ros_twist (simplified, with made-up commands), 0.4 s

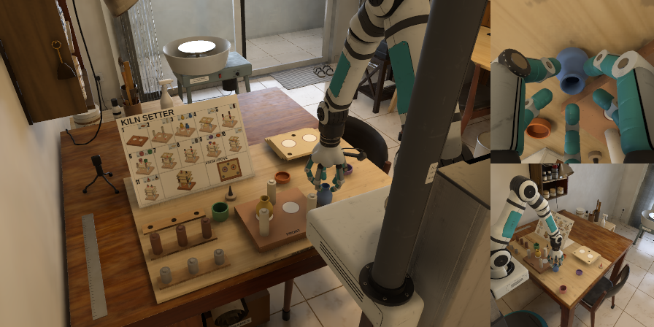R 451 -30 95, 0 0 -100, 9 100 0, 49, tips 0 -33 147, 31 -10 146, 19 27 146, -19 26 147, -31 -10 147. Base. Camera -374 554 860, 77 -29 -57, -38 -93 -4

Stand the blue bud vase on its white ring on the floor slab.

twist: {linear: {x: -0.003, y: 0.000, z: -0.031}, angular: {x: 0.00, y: 0.00, z: 0.00}}
gripper: {position: 0.021}
thumb: {thumb_x: 0.000, thumb_y: 0.035, thumb_z: 0.000}
index: {index_x: -0.036, index_y: 0.012, index_z: 0.001}
middle: {middle_x: -0.021, middle_y: -0.028, middle_z: 0.000}
ring: {ring_x: 0.021, ring_y: -0.028, ring_z: 0.000}
little: {little_x: 0.033, little_y: 0.012, little_z: 0.000}
cmd_vel: {linear: {x: 0.000, y: 0.000}, angular: {z: 0.000}}
